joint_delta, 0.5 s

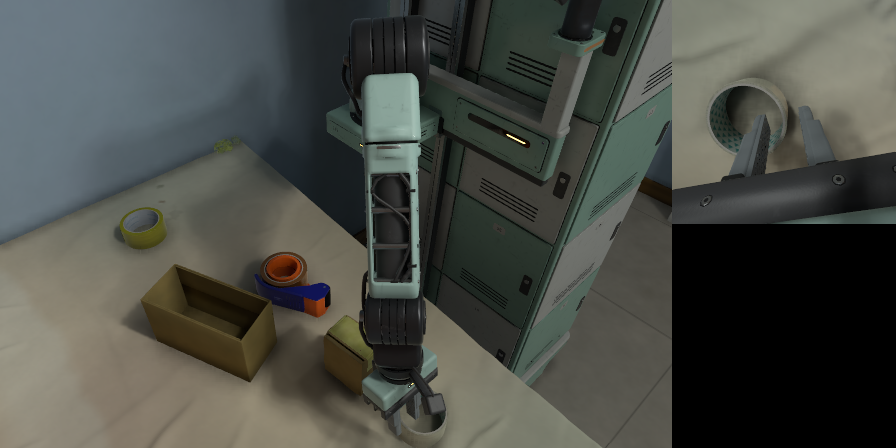R joints -44 56 5 90 6 26 -49, 600 328 63, 0 18 -98, 100 0 0, 30. Torso joints 693. Camera 936 568 844, -48 -56 -67, -76 65 -1

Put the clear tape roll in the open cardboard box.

R498530501484498486502500
